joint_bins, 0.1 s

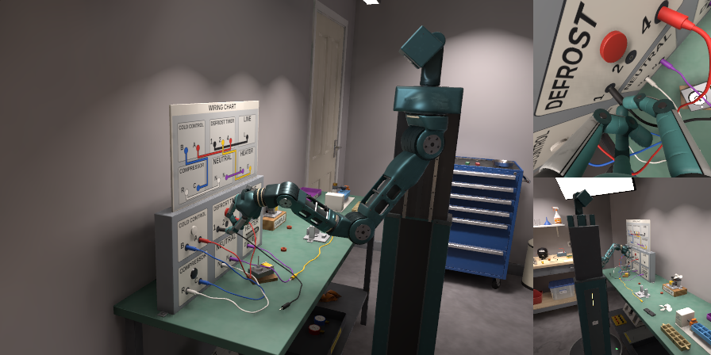R joints 55 30 94 -38 -54 -149, 349 -554 1043, 5 -62 -79, -7 78 -62, 16, tips 0 29 106, 9 5 148, -7 4 148. Torso joints 711. Base. Camera 1483 82 1504, -89 -40 -21, -41 91 3

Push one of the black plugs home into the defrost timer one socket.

129 128 126 128 129 128 36 128 128 128 128 128 128 128 128 128 128 128 128 128
